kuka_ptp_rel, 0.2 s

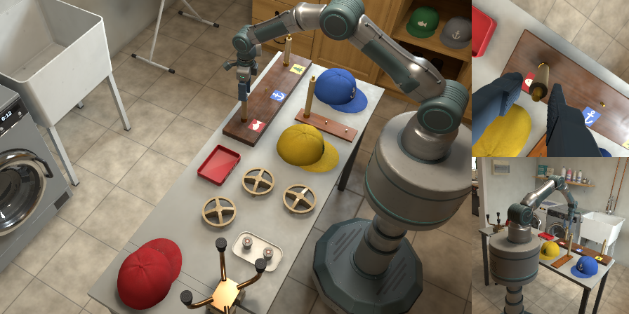R joints -13 56 72 0 52 164, 695 149 189, -1 0 -100, 48 -87 0, 38. Torso joints 323. Base. Camera -143 1102 1422, 41 -44 -80, -73 -68 0

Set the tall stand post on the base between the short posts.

PTP_REL {A1 1.01, A2 -3.96, A3 3.08, A4 0.45, A5 1.09, A6 -8.77}
GRIP(43.7)
